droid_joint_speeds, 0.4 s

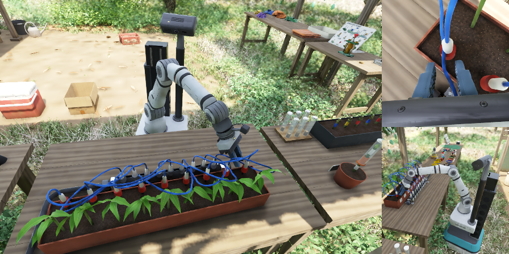R joints -34 23 75 17 51 -31, 593 428 132, 30 49 -82, 85 -52 0, 28. Torso joints 186. Base. Camera 1111 208 726, -77 3 -64, -2 100 6

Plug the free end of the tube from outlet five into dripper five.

[0.00, 0.00, 0.00, 0.00, 0.00, 0.00, 0.80, 0.000, 0.000, 0.000, 0.000]
